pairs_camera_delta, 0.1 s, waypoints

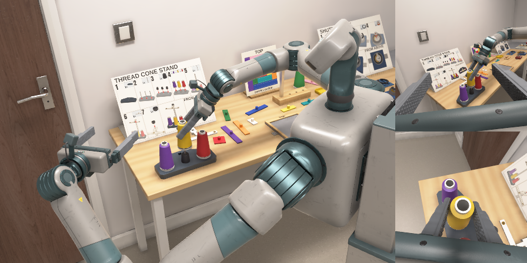R -65 1 1644, -59 69 41, -3 -52 85, 45. L -238 7 1209, 32 -43 84, 94 9 -32, 128. Base. Camera 1019, -6 -85 -52

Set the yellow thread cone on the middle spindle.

R: position x=+2 y=+37 z=+23 rotation rx=+0.0 ry=-0.1 rz=+0.1 grip=-10 | L: position x=+0 y=+0 z=+0 rotation rx=+0.0 ry=+0.0 rz=+0.1 | base forward=+0 left=+0 turn_left=+0.0
